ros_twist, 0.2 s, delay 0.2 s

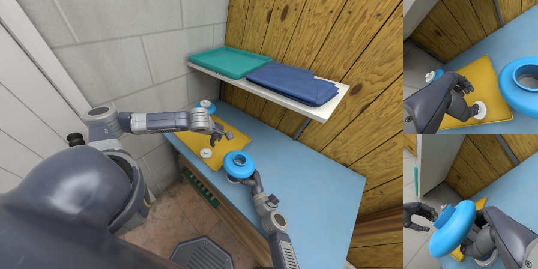R 467 72 71, 11 99 -10, 99 -11 1, 53, tips 16 12 124, 21 80 125, 4 80 125, -12 85 122, -28 79 109. L 494 213 158, 0 0 -100, -100 2 0, 33, tips 15 -25 123, 21 -72 125, 4 -74 125, -13 -74 122, -27 -76 109. Base. Camera 101 44 648, 59 37 -72, 53 -85 0

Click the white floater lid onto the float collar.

right_twist: {linear: {x: 0.000, y: 0.000, z: 0.000}, angular: {x: 0.00, y: 0.00, z: 0.00}}
right_gripper: {position: 0.038}
right_thumb: {thumb_x: 0.000, thumb_y: 0.000, thumb_z: 0.000}
right_index: {index_x: 0.000, index_y: 0.000, index_z: 0.000}
right_middle: {middle_x: 0.000, middle_y: 0.000, middle_z: 0.000}
right_ring: {ring_x: 0.000, ring_y: 0.000, ring_z: 0.000}
right_little: {little_x: 0.007, little_y: -0.004, little_z: -0.001}
left_twist: {linear: {x: 0.019, y: 0.068, z: -0.131}, angular: {x: 0.04, y: -0.01, z: 0.16}}
left_gripper: {position: 0.039}
left_thumb: {thumb_x: 0.000, thumb_y: 0.000, thumb_z: 0.000}
left_index: {index_x: 0.000, index_y: 0.000, index_z: 0.000}
left_middle: {middle_x: 0.000, middle_y: 0.000, middle_z: 0.000}
left_ring: {ring_x: 0.000, ring_y: 0.000, ring_z: 0.000}
left_little: {little_x: 0.000, little_y: 0.000, little_z: 0.000}
cmd_vel: {linear: {x: 0.000, y: 0.000}, angular: {z: 0.00}}
